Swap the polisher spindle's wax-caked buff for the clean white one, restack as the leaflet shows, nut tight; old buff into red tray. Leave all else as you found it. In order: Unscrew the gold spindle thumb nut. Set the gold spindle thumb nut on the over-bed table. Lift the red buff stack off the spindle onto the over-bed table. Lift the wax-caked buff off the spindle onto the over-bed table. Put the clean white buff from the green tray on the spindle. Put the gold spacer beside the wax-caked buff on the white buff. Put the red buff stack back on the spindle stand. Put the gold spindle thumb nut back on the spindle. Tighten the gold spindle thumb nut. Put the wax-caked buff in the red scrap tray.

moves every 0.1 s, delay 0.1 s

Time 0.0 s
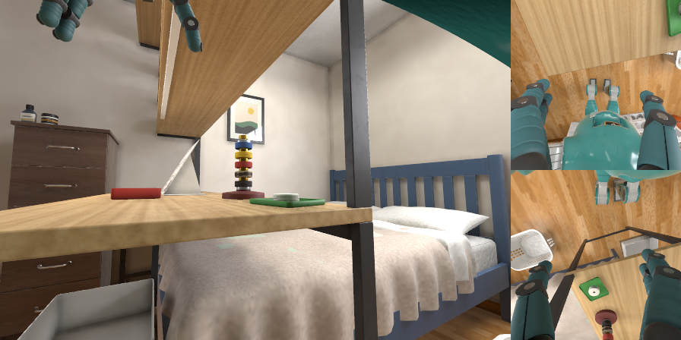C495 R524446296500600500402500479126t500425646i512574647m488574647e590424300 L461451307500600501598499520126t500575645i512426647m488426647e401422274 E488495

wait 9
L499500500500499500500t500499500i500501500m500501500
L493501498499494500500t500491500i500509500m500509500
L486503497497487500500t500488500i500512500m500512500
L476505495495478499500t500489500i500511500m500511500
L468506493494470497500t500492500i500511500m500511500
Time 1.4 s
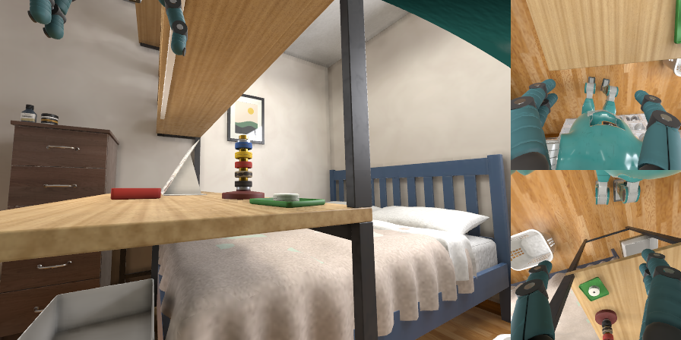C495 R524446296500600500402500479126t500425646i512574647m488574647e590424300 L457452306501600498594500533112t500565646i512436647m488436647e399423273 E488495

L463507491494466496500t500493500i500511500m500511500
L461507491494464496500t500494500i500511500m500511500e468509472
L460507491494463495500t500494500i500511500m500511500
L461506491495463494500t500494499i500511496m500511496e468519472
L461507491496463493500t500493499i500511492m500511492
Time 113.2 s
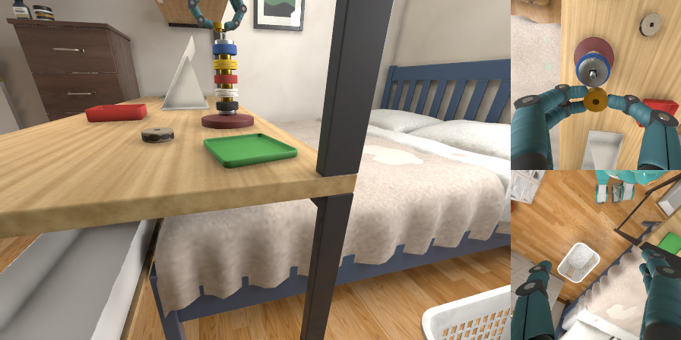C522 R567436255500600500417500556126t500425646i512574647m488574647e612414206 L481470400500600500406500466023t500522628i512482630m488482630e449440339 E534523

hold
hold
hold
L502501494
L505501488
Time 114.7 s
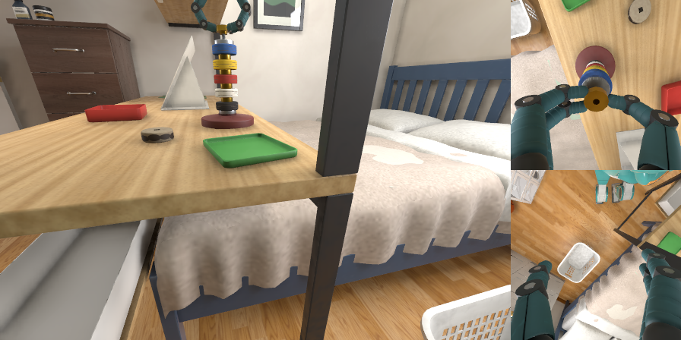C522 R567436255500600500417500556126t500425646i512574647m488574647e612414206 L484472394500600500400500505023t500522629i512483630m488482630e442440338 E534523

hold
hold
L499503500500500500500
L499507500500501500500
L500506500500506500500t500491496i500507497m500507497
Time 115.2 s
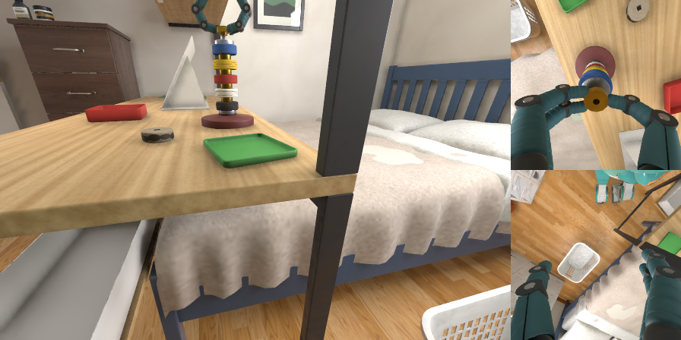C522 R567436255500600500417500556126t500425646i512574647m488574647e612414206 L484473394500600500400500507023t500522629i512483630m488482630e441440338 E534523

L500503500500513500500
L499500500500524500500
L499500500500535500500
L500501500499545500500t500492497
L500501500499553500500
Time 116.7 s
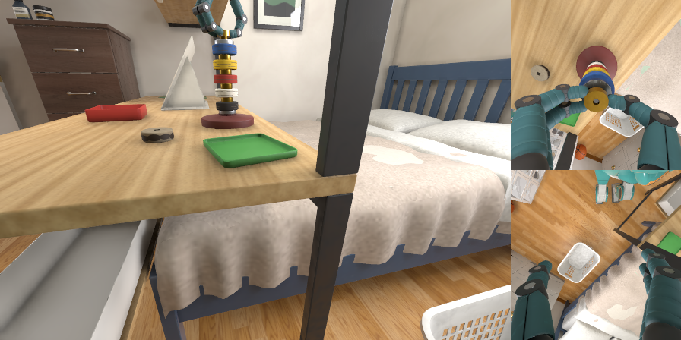C522 R567436255500600500417500556126t500425646i512574647m488574647e612414206 L484475394500600500578500562023t500522629i512483630m488482630e441443339 E534523

L499501500499556499500
L499500500499557499500
L499501500500557500500
L499501500500556500500
L499500500499556500500
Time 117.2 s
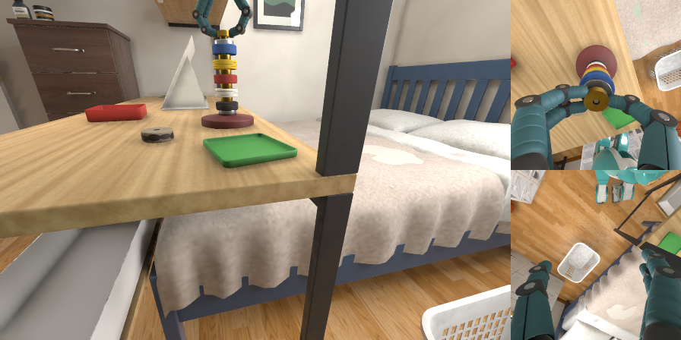C522 R567436255500600500417500556126t500425646i512574647m488574647e612414206 L484475394500600500593500463023t500522629i512483630m488482630e440442339 E534523

L499501500499556500500
L499501500499556500500
L499500500500556500500
L499501500500556500500
L499501500499555499500
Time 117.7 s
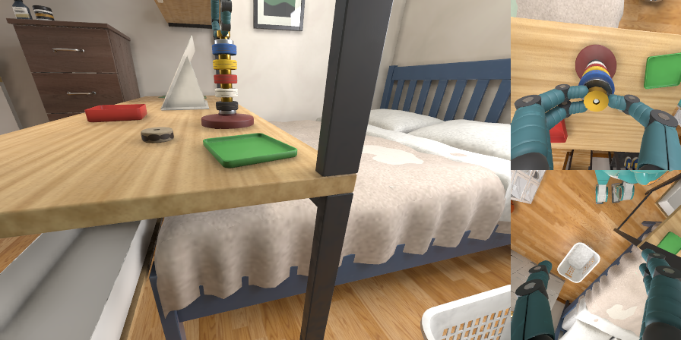C522 R567436255500600500417500556126t500425646i512574647m488574647e612414206 L484475394500600500515500401023t500522629i512482630m488482630e441443339 E534523

L499500500499545500500
L499500500500532500500
L499500500500518500500
hold
hold
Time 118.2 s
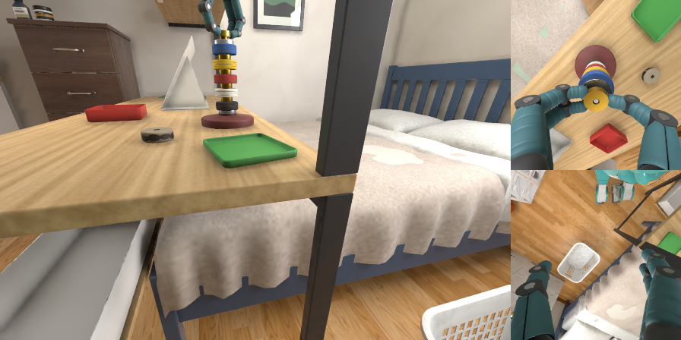C522 R567436255500600500417500556126t500425646i512574647m488574647e612414206 L484475394500600500447500415023t500522629i512482630m488482630e441443339 E534523

hold
L500500500500500500500
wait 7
L499500500500498500500t500494498i500505498m500505498
L499501500500494500500t500498499i500501499m500502499
L499501500500483500500t500501500i500499500m500499500
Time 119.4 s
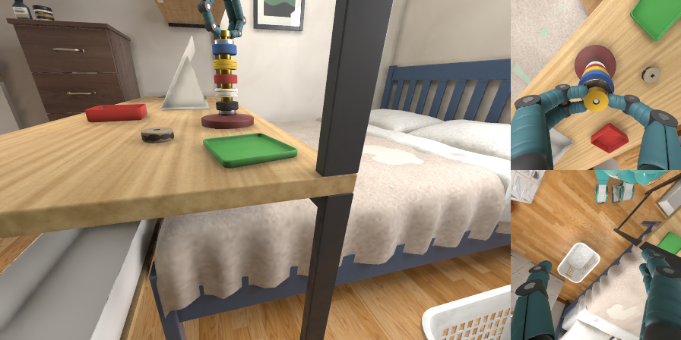C522 R567436255500600500417500556126t500425646i512574647m488574647e612414206 L484475394500600500448500415023t500523630i512482630m488482631e441443339 E534523

L499501500500471500500t500502500i500498500m500498500
L499501500501457500500t500503500i500497500m500497500
L500501500501447500500t500505500i500495500m500495500
L501500500501442500500i500494500m500495500
L501499500500441500500t500501500i500496500
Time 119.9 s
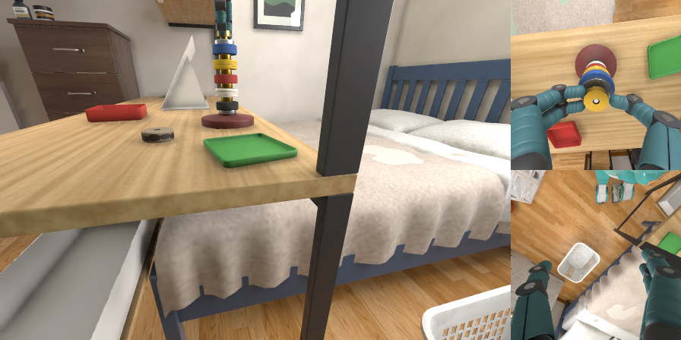C523 R566437254500600500416500555126t500425646i512574647m488574647e612415207 L480476392500600500519500402032t500527630i512478630m488477631e438444336 E534523

L501500500501440500500
L501500500501440500500
L500500501501440500500t500499500
L500500501500441500500
L500500500500441500500
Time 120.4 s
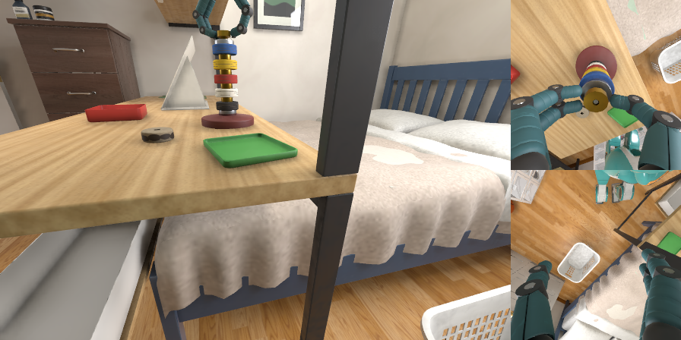C522 R567436255500600500417500556126t500425646i512574647m488574647e612414206 L484475394500600500596500471035t500527630i512475631m488475631e441443339 E534523

L500500500500440501500
L500500501501440501500e501495499
L500500501501441501500
L499499500501441500500
L499499500500440500500
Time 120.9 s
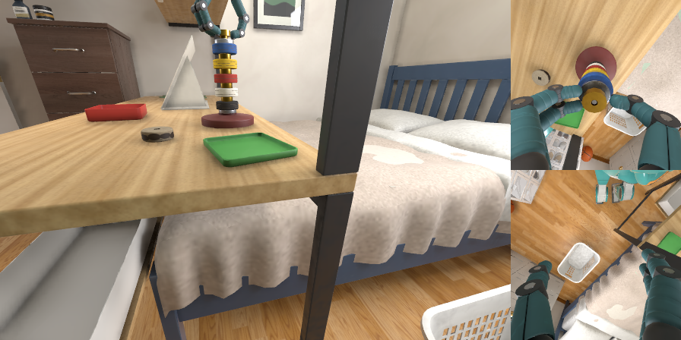C522 R567435255500600500417500556126t500425646i512574647m488574647e612414207 L484475395500600500569500572035t500527630i512475631m488475631e442442339 E534523

L499500500500440500500
L500500500501441500500
L499500500501441501500
L499500500500440500500
L500500499500440500500
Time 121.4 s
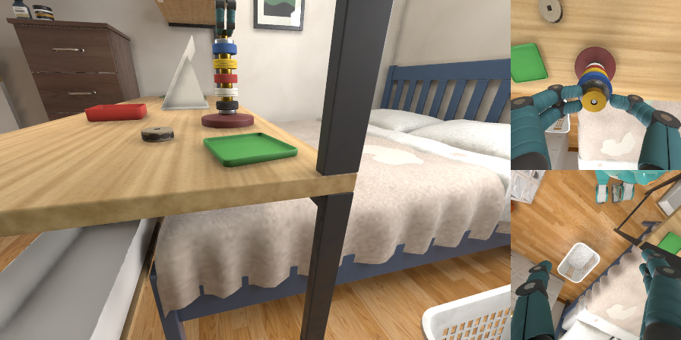C522 R567435255500600500417500556126t500425646i512574647m488574647e612414207 L484474395500600500466500594035t500527630i512475631m488475631e441442339 E534523

L499500499501440500500
L499500499501441501500
L500500500500441501500
L501500499500441500500
L500500499501441500500
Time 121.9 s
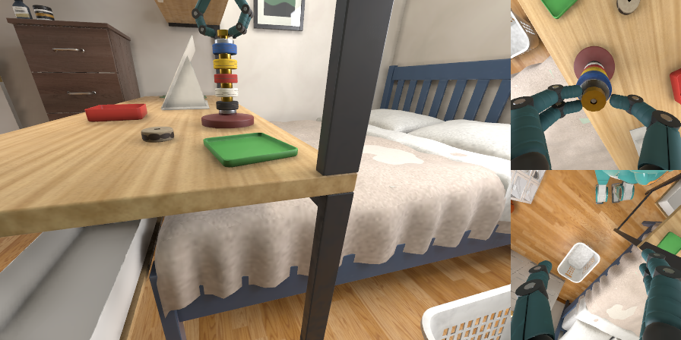C522 R567435255500600500417500556126t500425646i512574647m488574647e612414207 L484474394500600500401500512035t500527630i512475631m488475631e441442339 E534523

L499500499501447500500
L500500500500456500500e500495499
L500500500500474500500
L500499500500491500500
L500500500
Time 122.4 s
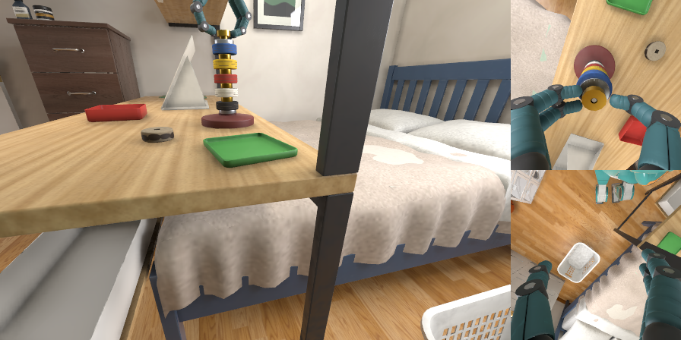C522 R567435255500600500417500556126t500425646i512574647m488574647e612414207 L483474394500600500419500442035t500527630i512475631m488475631e440441338 E534523

L500500500500500500500
hold
Lt500496500i500504500m500505500
L501500500500503500500t500488500i500511500m500511500
L501500500500508500500t500498499i500502499m500502499
L500500500500521500500t500497498i500503498m500503498
L500501500500534500500t500495496i500504497m500504497
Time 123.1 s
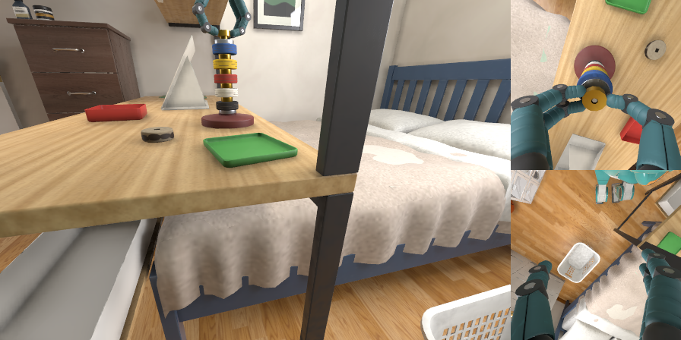C522 R567435255500600500417500556126t500425646i512574647m488574647e612414207 L484474394500600500416500446024t500521630i512479631m488480631e440441338 E534523

L500500500500547500500t500493496m500505497
L500500501499556500500t500493497i500507498m500506498
L500500501499559500500t500493497m500507498
L500499500499560499500
L500500500499560499500t500492497i500507498
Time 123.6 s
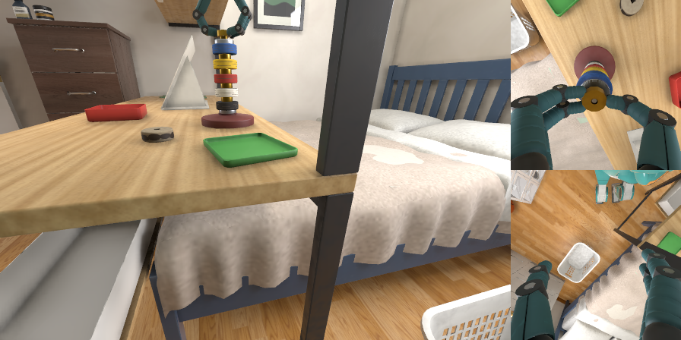C522 R567435255500600500417500556126t500425646i512574647m488574647e612414207 L484475394500600500404500529023t500520628i512480630m488481630e441442339 E534523

L500500500500560500500
L500500500500560500500
L500500500500561500500
L500500500499561500500
L500500500499560500500
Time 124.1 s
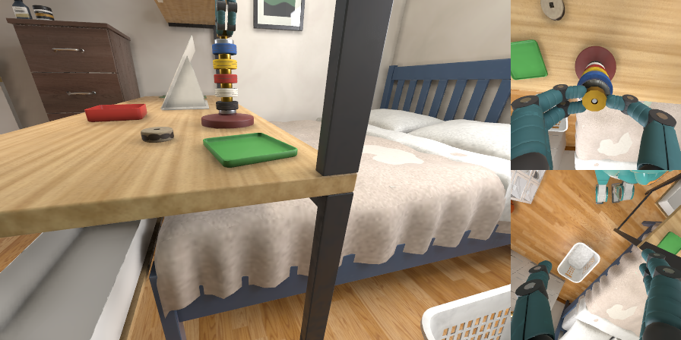C522 R567435255500600500417500556126t500425646i512574647m488574647e612414207 L484475395500600500485500599023t500520629i512480630m488481630e441443339 E534523

L500500500500560500500
L500500499500560499500
L500500499499560499500
L500500500499560500500
L500500500500560500500
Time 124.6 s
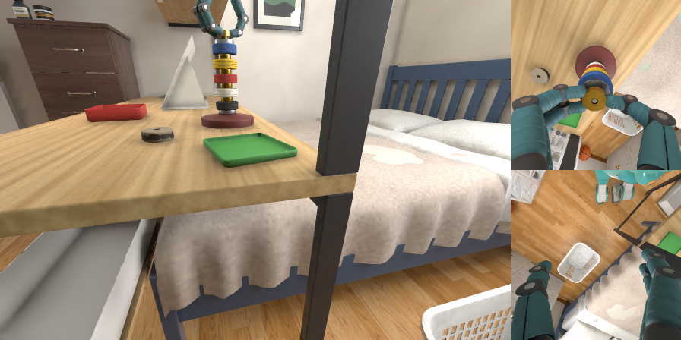C522 R567435255500600500417500556126t500425646i512574647m488574647e612414207 L484475394500600500582500557023t500520629i512480630m488481630e441443339 E534523

L499500499500560500500
L499500499499560500500e498498499
L499500500499560500500
L499500500499560499500
L499500500499561499500
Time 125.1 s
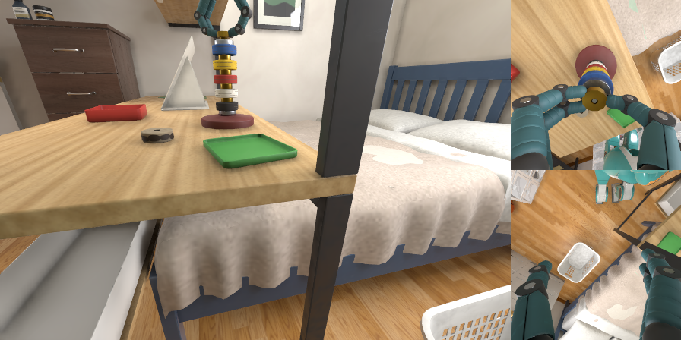C523 R566437254500600500416500555126t500425646i512574647m488574647e611415207 L481476392500600500589500454023t500520629i512480630m488481630e439444336 E534523

L499500500499561500500
L499500500500560500500
L499500500500560499500
L499500500499558499500
L500500500499547500500
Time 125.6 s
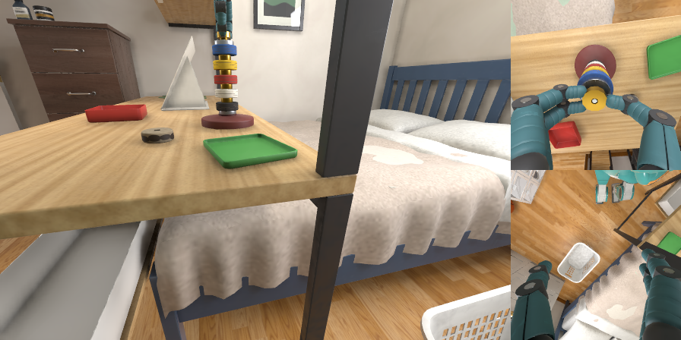C522 R567436255500600500417500556126t500425646i512574647m488574647e612414206 L484475394500600500495500400022t500520629i512480630m488481630e440444339 E534523

L500500500500533500500
L500500500500518500500
hold
hold
hold
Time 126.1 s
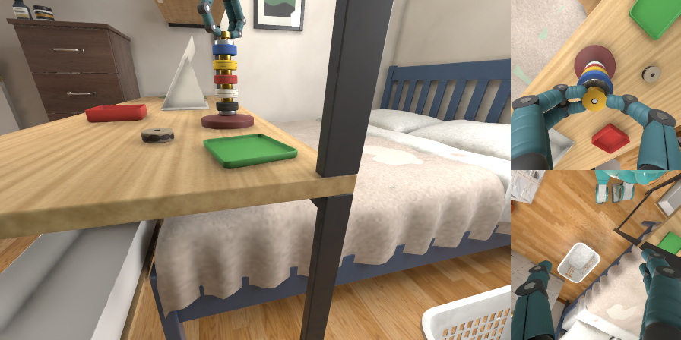C523 R566437254500600500416500555126t500425646i512574647m488574647e612415207 L480476392500600500447500415022t500520629i512480630m488481630e438445336 E534523

L500500500500498500500t500496499i500504499m500503499
L500500500500494500500t500501500i500501500m500501500
L500500500500484500500t500502500i500499500m500499500
L500501500500472500500t500503500i500497500m500497500
L500501500500457500500t500503500i500496500m500496500
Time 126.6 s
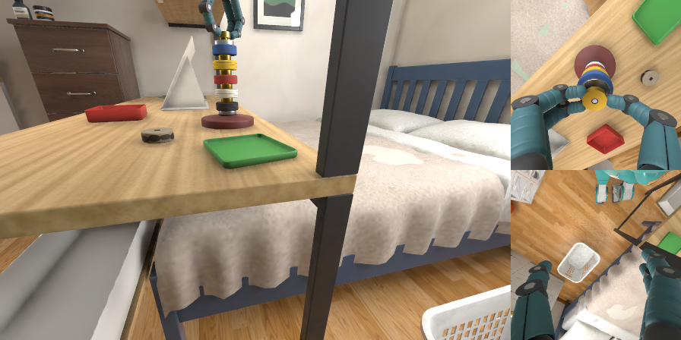C522 R567436255500600500417500556126t500425646i512574647m488574647e612414206 L484475394500600500456500410025t500522629i512480631m488480631e441444339 E534523

L500500500501446501500t500503500i500496500m500496500e500497499
L501500500501442501500i500497500
L501499500501441500500t500502500
L501499500501440500500
L501500501500440500500
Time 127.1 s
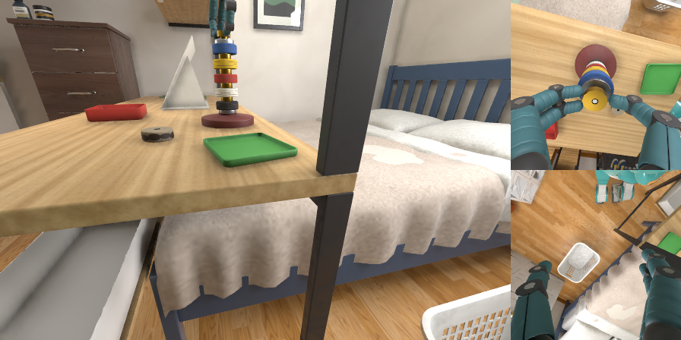C522 R567435255500600500417500556126t500425646i512574647m488574647e612414207 L484475394500600500547500412033t500526629i512475631m488475631e441443339 E534523

L501500501500441500500
L500500501501441500500
L500500500501440501500
L500500500501440501500
L500500501501441500500
